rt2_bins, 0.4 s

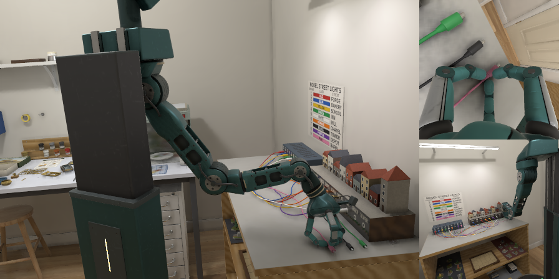R 180 -525 7, -51 -30 -81, -78 54 30, 14, tips 0 -15 136, 14 8 137, -13 8 136. Base. Camera -766 -664 572, 85 47 -24, 47 -88 -7

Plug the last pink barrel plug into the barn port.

0 128 128 126 128 128 128 241 128 132 127 124 125 128 131 126 128 128 128 128
